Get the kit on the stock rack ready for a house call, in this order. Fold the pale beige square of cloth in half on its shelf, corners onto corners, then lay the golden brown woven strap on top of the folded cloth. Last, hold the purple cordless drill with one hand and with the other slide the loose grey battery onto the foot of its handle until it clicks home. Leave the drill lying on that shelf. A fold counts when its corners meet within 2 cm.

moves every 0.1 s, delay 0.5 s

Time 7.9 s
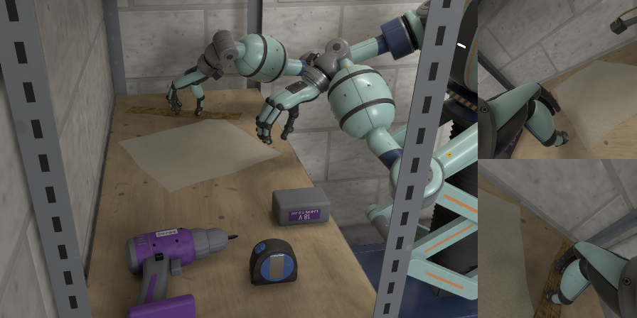C528 R466627567498598522401495512041t515519625i521575625m504575625r488576622e559605595 L519613499478598496586521547042t515482624i521425625m504424626r488424622e585614450

R509501510508489501500
R507501508506492501500t502499500
R505500505503496501500
R503500502501498501500
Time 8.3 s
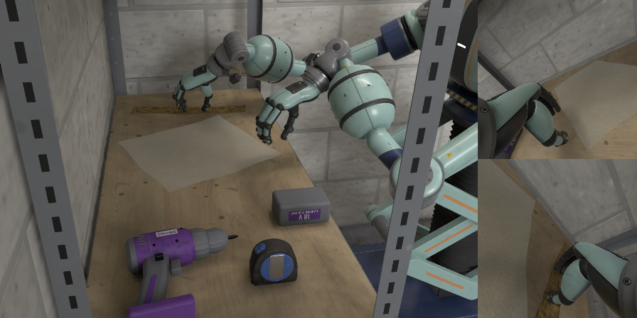C528 R470628572490593536401493489042t513519624i521575625m504575625r488576622e563609604 L519613499478598496586521547042t515482624i521425625m504424626r488424622e585614450

hold
hold
R502495499
R503489498499500499500
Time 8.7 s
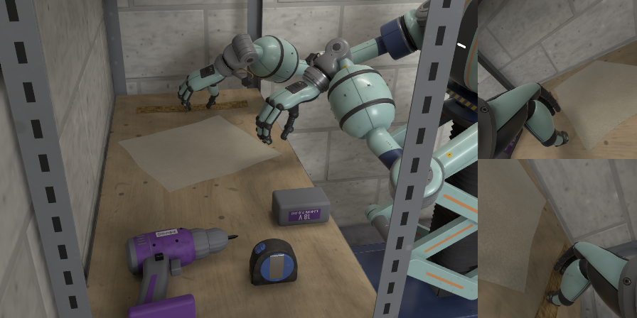C528 R472628575484589543403494477042t514518624i521575625m504575625r488576622e565611610 L519613499478598496586521547042t515482624i521425625m504424626r488424622e585614450

R505484494497498498500t501500500 L500501501500500499500
R507484490494495497500t500501500e494492496 L500502502
R509488486490493495500 L499504504501500498500e498498503
R511492483487491494500t499501500 L497506506501499496500e496495503
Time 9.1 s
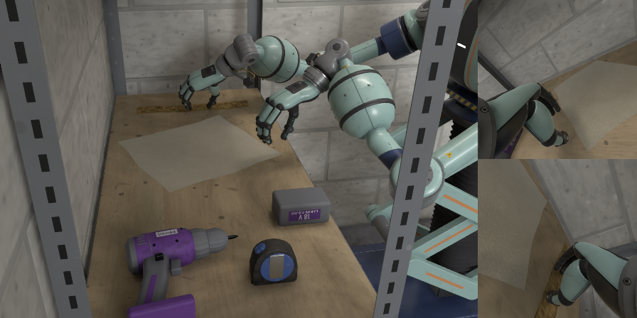C528 R473627575484589543403494476042t515518624i521575625m504575625r488576622e565611610 L519613499478598496586521547042t515482624i521425625m504424626r488424622e585614450

R513495479484489492500 L495509507501498494500e493491504
R513498478483488491500 L495512508502498493500e493490503
R512501480484489492500 L495512509502499494500e493489503
R512503481486491493500 L495512509502499494500e493489504
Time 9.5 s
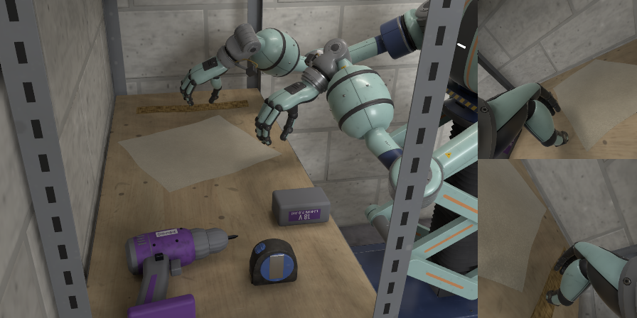C528 R475622571486593534404496471042t516518624i521575625m504575625r488576622e564608611 L519615500480598497586519547042t515482624i521425625m504424626r488424622e584614451

R510507485490493495500 L495512508502499494500e493489503
R507510489493495496500 L496511507502499495500e494490502
R505512493 L498511504501499497500e497494500
R503512497 L500510502e499497499
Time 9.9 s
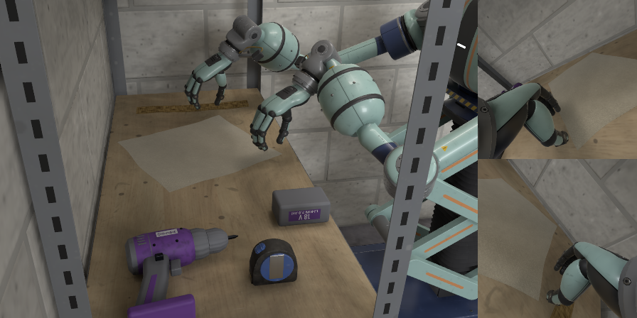C528 R480621561494599509410498456042t515518624i521575625m504575625r488576622e565610610 L516620503490599498587510549042t515482624i521425625m504424626r488424622e581609452

R502510499 L500508501e499497498
R501506500 L501506501501500500500e499497498
R501503500 L501506500
Lt501500500
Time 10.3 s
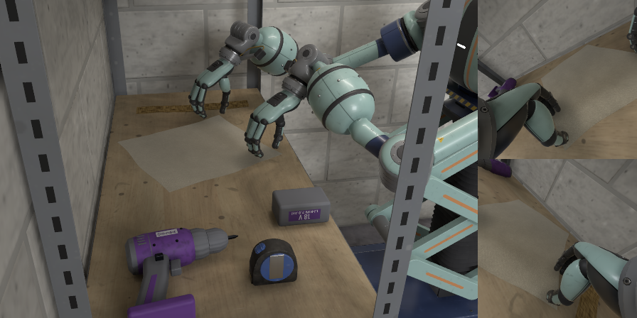C528 R483625555499600498414499449042t515518624i521575625m504575625r488576622e566613609 L515625506497600500586502551042t515482624i521425625m504424626r488424622e579606452

hold
hold
L501505500
Rt501501500i500499500m500499500r500498500 L501503500t501499500i500501500m500502500r500502500e499496499
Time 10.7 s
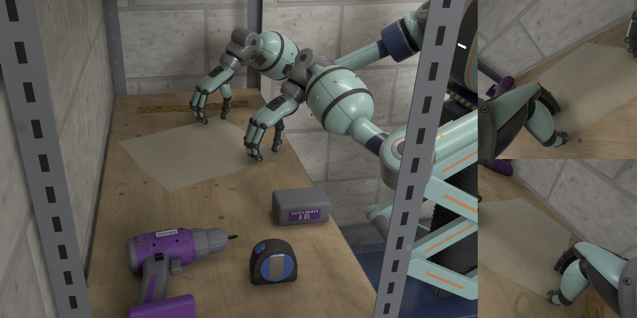C528 R484628555499600498414498450042t515519624i521575625m504575625r488576622e567614609 L514627507497600501586502551042t514482624i521425625m504424625r488424622e579604451

R500502501t501505500i500495500m500495500r500495500 Lt501496500i500505500m500505500r500505500
Rr500495500
Ri500495500m500495500r500495500 Lt501496500i500504500m500505500r500505500
Rt500504500i500495500m500495500r500495500 Lt501496500i500504500m500505500r500505500
Rt500504500i500495500m500495500r500495500 Lt500496500i500504500m500505500r500505500
Rt500504500i500495500m500495500r500495500 Li500504500m500505500r500505500
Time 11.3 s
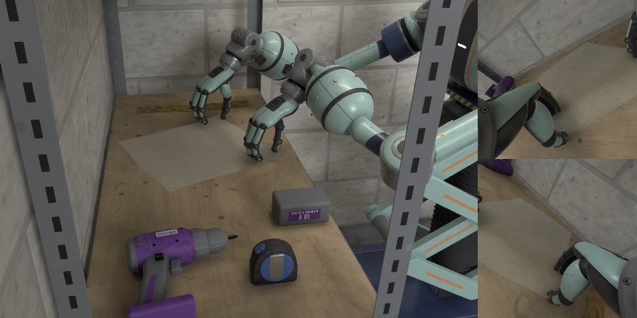C528 R484628555499600498414499450041t515518624i521575625m504575625r488575622e567614609 L514627507497600501586502551042t514482624i521426625m504425625r488425622e578602450

Rt500504500i500495500m500495500r500495500 Lt500496500i500505500m500505500r500505500
Rt500504500i500495500m500495500r500495500 Lt500496500m500505500r500505500
Rt500505500i500495500m500495500r500495500 Lt500496500i500505500m500505500r500505500
Rt500505500i500495500m500495500r500495500 Lt500495500i500505500m500505500r500505500
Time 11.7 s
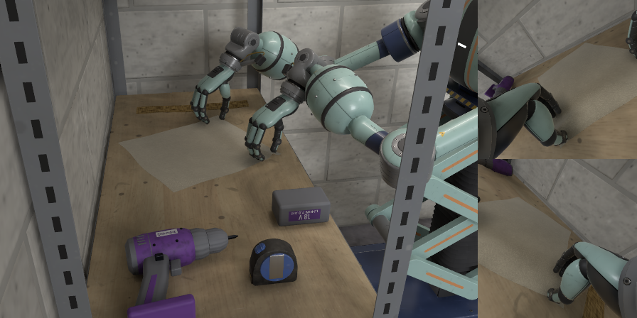C528 R483628555499600498414499450030t515523624i521568625m504568625r488568622e567614609 L514627507497600501586502551032t515479624i521431625m504432625r488431622e578602450

Rt500505500i500495500m500495500r500495500 Li500505500m500505500r500505500
Rt500505500i500495500m500495500r500495500 Lt500495500i500505500m500505500r500505500
Rt500505500i500495500m500495500r500495500 Lt500495500i500505500m500505500r500505500
Rt500505500i500495500m500495500r500495500 Lt500495500i500505500m500505500r500505500
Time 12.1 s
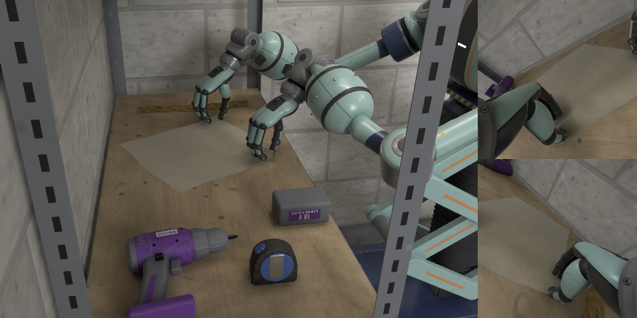C528 R483628555499600498414498450020t515526624i521562625m504562625r488562622e567614609 L514627507497600501586502551024t515476624i521437625m504438625r488437622e578602450

Rt500505500i500494500m500495500r500495500 Lt500495500i500505500m500505500r500505500
Rt500505500i500494499m500495500r500494500 Lt500494500i500506500m500505500r500505500
Rt500505500i500495499m500495500r500495500 Lt500494500i500506499m500505500r500505500
Rt500506500m500496500 Lt500493500i500505499m500505500r500504500
